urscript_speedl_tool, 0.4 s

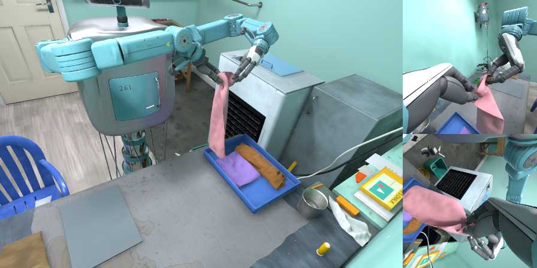R 99 374 767, 80 57 -18, 2 28 96, 0, tips 13 40 125, 23 48 125, 2 49 126. L 164 371 797, -55 81 -20, -1 24 97, 0, tips 14 -38 125, 21 -50 125, 4 -48 126. Base. Camera 814, 6 64 77, 100 -9 0

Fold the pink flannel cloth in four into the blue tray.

speedl(in_tool([-0.033, 0.029, 0.032, 0.13, 0.06, 0.41]), a=5) # right
rq_move(255) # right
set_thumb([0.000, 0.000, 0.000]) # right
set_index([0.000, 0.000, 0.000]) # right
set_middle([0.000, 0.000, 0.000]) # right
speedl(in_tool([-0.035, 0.033, -0.032, 0.22, -0.10, -0.05]), a=5) # left
rq_move(255) # left
set_thumb([0.000, 0.000, 0.000]) # left
set_index([0.000, 0.000, 0.000]) # left
set_middle([0.000, 0.000, 0.000]) # left
set_base([0.000, 0.000, 0.000])
